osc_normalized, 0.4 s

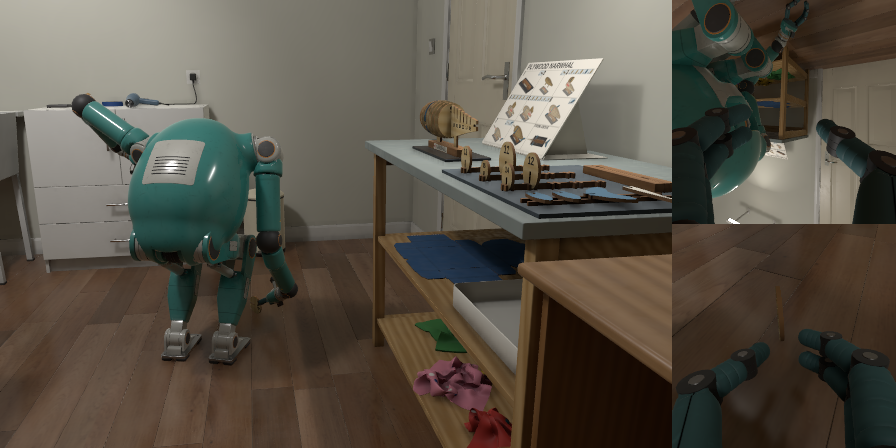R 343 -151 84, 63 59 -50, 70 -71 4, 26, tips 0 -22 145, 12 21 147, -12 21 147. L 386 319 639, -21 -86 -46, 97 -24 0, 59, tips 0 39 145, 12 -38 147, -12 -38 147. Base. Camera -1936 -826 1017, 96 15 -24, 16 -99 -1

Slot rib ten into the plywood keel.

[0.049, 0.055, -0.038, 0.014, -0.008, -0.001, 0.73, 0.000, 0.044, -0.012, 0.000, -0.041, -0.010, 0.000, -0.037, -0.015, 0.000, 0.000, 0.000, 0.000, 0.000, 0.000, 0.05, 0.000, 0.000, 0.000, 0.000, 0.000, 0.000, 0.000, 0.000, 0.000, 0.000, 0.000, 0.000]
